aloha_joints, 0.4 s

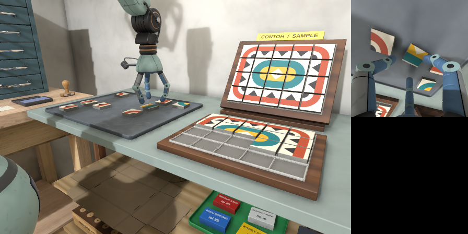R joints -3 32 97 -1 44 11, 510 23 50, 0 -1 -100, 99 -13 0, 65, tips 0 -40 146, 35 20 147, -35 20 147. Torso joints 288. Base. Camera -68 -480 229, 78 54 -31, 56 -83 -1
[-0.048, 0.552, 1.696, -0.020, 0.768, 0.197, 0.46, 0.000, -0.040, 0.146, 0.035, 0.020, 0.147, -0.035, 0.020, 0.147, 0.288, 0.000, 0.000, 0.000]

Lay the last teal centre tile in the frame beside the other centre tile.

[-0.075, 0.578, 1.670, -0.011, 0.766, 0.223, 0.46, 0.000, -0.041, 0.146, 0.035, 0.020, 0.147, -0.035, 0.021, 0.147, 0.288, 0.000, 0.000, 0.000]
